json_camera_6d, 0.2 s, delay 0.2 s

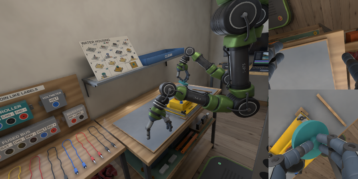R 425 -82 1093, 23 91 35, 97 -21 -9, 7, tips 0 -8 141, 12 14 146, -12 17 147. L 131 226 669, 15 93 34, -91 26 -31, 109, tips 0 64 146, 12 -63 147, -12 -63 147. Base. Camera 586, -16 -92 -35
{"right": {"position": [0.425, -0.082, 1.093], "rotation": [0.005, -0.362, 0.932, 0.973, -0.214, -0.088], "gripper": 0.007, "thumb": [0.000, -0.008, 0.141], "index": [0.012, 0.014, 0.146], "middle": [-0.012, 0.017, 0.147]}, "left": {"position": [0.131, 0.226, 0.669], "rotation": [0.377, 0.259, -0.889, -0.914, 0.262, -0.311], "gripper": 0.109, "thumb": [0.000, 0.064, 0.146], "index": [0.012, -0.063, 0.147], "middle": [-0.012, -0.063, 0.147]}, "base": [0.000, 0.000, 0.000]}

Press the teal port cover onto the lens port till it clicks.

{"right": {"position": [0.359, -0.022, 1.014], "rotation": [-0.104, -0.338, 0.935, 0.964, -0.266, 0.011], "gripper": 0.000, "thumb": [0.000, 0.009, 0.133], "index": [0.012, -0.003, 0.138], "middle": [-0.012, -0.004, 0.138]}, "left": {"position": [0.131, 0.226, 0.669], "rotation": [0.377, 0.259, -0.889, -0.914, 0.261, -0.311], "gripper": 0.110, "thumb": [0.000, 0.064, 0.146], "index": [0.012, -0.063, 0.147], "middle": [-0.012, -0.063, 0.147]}, "base": [0.000, 0.000, 0.000]}
